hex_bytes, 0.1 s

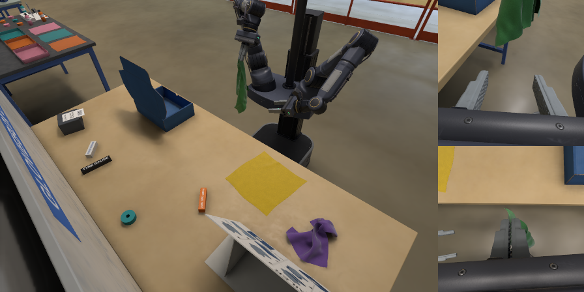R 73 545 1154, -34 85 -41, -77 0 64, 2. L 235 765 1047, -77 36 53, 54 -8 84, 58. Base. Camera 1675, -4 70 71, 100 6 0

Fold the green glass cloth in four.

82A7CA7D8808821804FFF8047F07EF7B983F850769800800800
